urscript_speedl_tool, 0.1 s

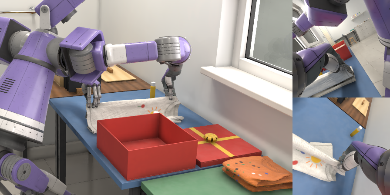R 143 655 1994, 15 94 -31, -34 34 88, 0, tips 15 37 125, 21 52 126, 4 51 127, -12 47 122. L -197 653 1826, 12 89 -45, -44 45 78, 0, tips 13 -39 125, 22 -51 126, 3 -51 125, -13 -47 122. Base. Camera 753, 2 32 95, 100 -6 0

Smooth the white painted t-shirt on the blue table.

speedl(in_tool([0.006, 0.051, 0.035, 0.00, 0.00, 0.00]), a=5) # right
rq_move(255) # right
set_thumb([0.000, 0.000, 0.000]) # right
set_index([0.000, 0.000, 0.000]) # right
set_middle([0.000, 0.000, 0.000]) # right
set_ring([0.000, 0.000, 0.000]) # right
speedl(in_tool([-0.001, 0.050, 0.032, 0.00, 0.00, 0.00]), a=5) # left
rq_move(255) # left
set_thumb([0.000, 0.000, 0.000]) # left
set_index([0.000, 0.000, 0.000]) # left
set_middle([0.000, 0.000, 0.000]) # left
set_ring([0.000, 0.000, 0.000]) # left
set_base([0.000, 0.000, 0.00])
